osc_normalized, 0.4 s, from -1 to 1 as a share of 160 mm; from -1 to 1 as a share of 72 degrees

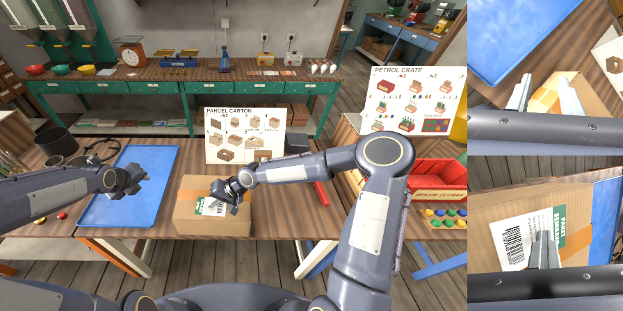R 419 82 976, 2 62 -79, 3 79 62, 0. L 451 319 1065, 57 -1 -82, 58 -70 41, 35. Base. Head 0 45. Camera 54 0 1594, 71 0 -71, 0 -100 0

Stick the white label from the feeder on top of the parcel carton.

[0.001, 0.173, -0.052, 0.000, 0.000, 0.000, 0.99, 0.001, 0.003, -0.001, 0.000, 0.000, 0.000, 0.36, 0.000, 0.000, 0.000, 0.000, 0.000]
